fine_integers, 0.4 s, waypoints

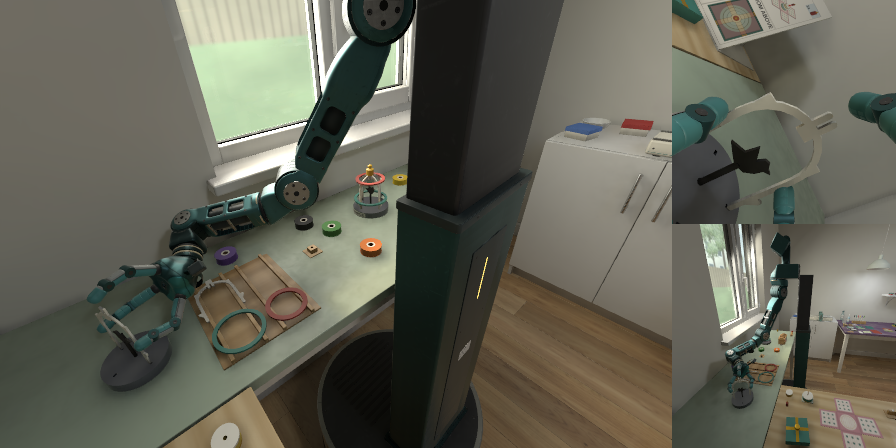R 183 527 101, -42 91 0, 78 36 51, 97, tips 0 -55 152, 54 31 152, -47 27 153. Base. Camera -331 447 481, 67 -52 -53, -65 -75 -8
18305,52678,10136,-5159,-16477,-12897,9737,0,-5498,15223,5359,3094,15229,-4685,2705,15273,0,0,0

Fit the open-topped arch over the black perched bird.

18304,52688,9862,-5153,-16480,-12900,8242,0,-3529,14975,5408,3072,15227,-2652,1471,14963,1,0,2
